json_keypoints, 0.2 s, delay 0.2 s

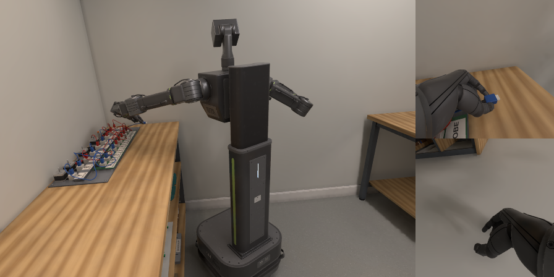R 345 -496 138, 51 -52 -68, 78 61 12, 17, tips 13 19 104, 13 60 105, 5 36 62, -8 34 55, -18 33 50. L 615 295 72, -26 -58 -77, -91 41 0, 7, tips 12 -24 104, 13 -51 106, 6 -37 56, -8 -35 50, -18 -34 45. Base. Camera -950 780 526, 79 -50 -36, -55 -83 -6
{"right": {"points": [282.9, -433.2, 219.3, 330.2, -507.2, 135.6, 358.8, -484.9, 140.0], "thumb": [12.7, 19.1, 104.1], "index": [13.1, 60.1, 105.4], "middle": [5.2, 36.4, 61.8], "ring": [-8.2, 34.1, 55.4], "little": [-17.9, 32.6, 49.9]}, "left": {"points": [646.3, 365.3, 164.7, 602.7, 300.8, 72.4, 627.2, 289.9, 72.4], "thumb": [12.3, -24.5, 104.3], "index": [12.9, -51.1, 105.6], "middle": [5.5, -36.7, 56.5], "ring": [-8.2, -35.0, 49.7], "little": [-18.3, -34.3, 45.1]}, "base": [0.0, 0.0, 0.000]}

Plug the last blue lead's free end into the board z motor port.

{"right": {"points": [282.7, -433.3, 219.2, 330.4, -507.2, 135.5, 358.7, -485.0, 140.0], "thumb": [12.7, 19.5, 104.1], "index": [13.1, 59.9, 105.4], "middle": [5.1, 36.5, 62.0], "ring": [-8.2, 34.2, 55.4], "little": [-17.4, 32.5, 49.3]}, "left": {"points": [645.8, 368.8, 190.3, 609.0, 309.9, 92.0, 627.2, 301.6, 92.2], "thumb": [12.7, -31.3, 102.7], "index": [13.8, -44.3, 103.7], "middle": [5.5, -36.8, 56.1], "ring": [-8.2, -34.7, 49.3], "little": [-18.0, -34.2, 44.7]}, "base": [0.0, 0.1, 0.000]}
